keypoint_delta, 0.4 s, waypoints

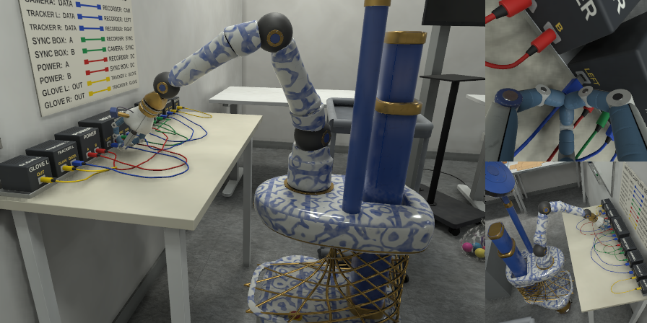R -375 327 1031, -65 75 14, -12 -28 95, 1, tips 0 -10 133, 5 3 131, -8 6 134. Base. Camera 1156, 0 35 94, 100 -1 0

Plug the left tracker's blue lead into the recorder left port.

R494500501495495505496498496t500508495i493496495m511494492 B500500500
